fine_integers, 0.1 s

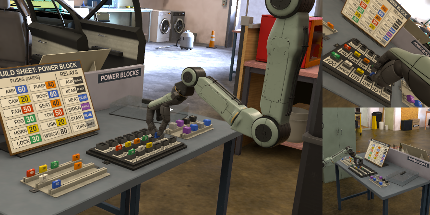R 524 1 83, 0 1 -100, 100 3 0, 2, tips 20 46 147, 31 67 150, 9 67 149, -13 52 68. Base. Camera -454 1342 613, 57 -78 -25, -80 -60 8
52370,75,8278,-21809,-22494,-75,237,1982,4577,14748,3059,6702,14962,867,6748,14900,-1344,5215,6759,0,0,0

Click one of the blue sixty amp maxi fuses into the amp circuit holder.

52325,-130,7564,-21870,-22519,9,0,2287,7382,13475,2750,5140,14284,712,5354,14199,-1343,5224,6762,0,0,-1
